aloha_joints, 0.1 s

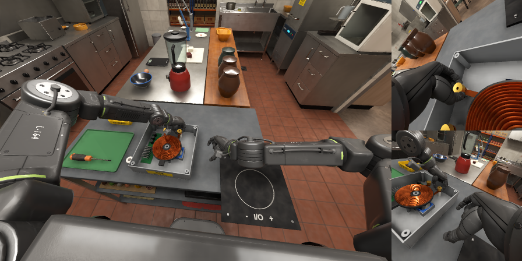R joints 77 46 -103 134 26 -57 106, 403 -25 153, -6 43 -90, 99 16 1, 40, tips 12 3 105, 13 75 105, 5 36 62, -8 34 56, -17 33 50. L joints 93 36 -131 88 85 -14 12, 562 140 62, -1 1 -100, -70 72 1, 16, tips 12 -24 104, 20 -53 105, 4 -54 105, -9 -36 47, -18 -35 43. Torso joints 826. Base. Head 6 51. Camera 130 7 630, 62 6 -78, 10 -99 0
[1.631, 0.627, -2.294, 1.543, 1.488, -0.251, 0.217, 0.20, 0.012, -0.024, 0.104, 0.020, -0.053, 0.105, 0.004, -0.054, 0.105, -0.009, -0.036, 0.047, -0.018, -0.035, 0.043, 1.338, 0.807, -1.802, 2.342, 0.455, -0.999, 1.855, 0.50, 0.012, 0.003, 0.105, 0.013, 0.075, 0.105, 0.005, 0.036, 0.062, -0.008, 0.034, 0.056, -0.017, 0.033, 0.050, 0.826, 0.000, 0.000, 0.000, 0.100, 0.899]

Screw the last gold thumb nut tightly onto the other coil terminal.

[1.455, 0.688, -2.001, 1.427, 1.933, -0.468, -0.590, 0.02, 0.013, -0.045, 0.097, 0.018, -0.041, 0.102, 0.004, -0.044, 0.101, -0.009, -0.036, 0.046, -0.018, -0.035, 0.043, 1.343, 0.808, -1.800, 2.341, 0.464, -0.998, 1.851, 0.49, 0.012, 0.004, 0.104, 0.013, 0.075, 0.105, 0.006, 0.036, 0.062, -0.008, 0.034, 0.055, -0.017, 0.033, 0.050, 0.824, 0.000, 0.000, 0.000, 0.100, 0.899]
